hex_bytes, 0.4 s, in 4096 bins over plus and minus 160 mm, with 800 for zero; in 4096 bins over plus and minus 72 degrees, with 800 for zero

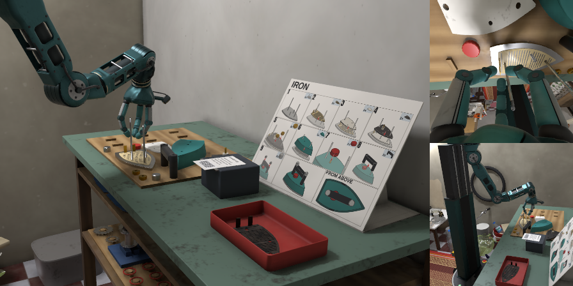R -248 363 1434, -15 97 -18, 0 -18 -98, 19, tips 0 -18 152, 15 9 152, -15 9 152. Base. Camera 440, 0 26 96, 100 -1 0

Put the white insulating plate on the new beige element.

89E7854D68268397968578006EE8028EE88B8007198817FF800800800
